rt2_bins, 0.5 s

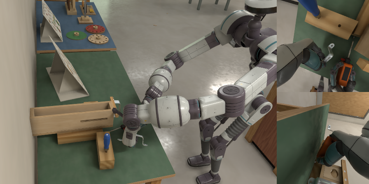R 827 174 847, 90 12 -42, -13 99 2, 36, tips 26 30 154, 30 87 155, 5 86 154. L 823 292 884, -49 -63 -61, -27 -55 79, 2, tips 23 -47 153, 31 -69 155, 7 -69 154. Base. Camera 1146 1197 1888, -26 -76 -60, -97 23 13

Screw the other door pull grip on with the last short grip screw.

0 130 131 126 128 128 124 211 128 128 128 128 128 128 128 128 128 128 128 128 128 128 128 255 128 128 128 128 128 128 128 128 128 128 128 128
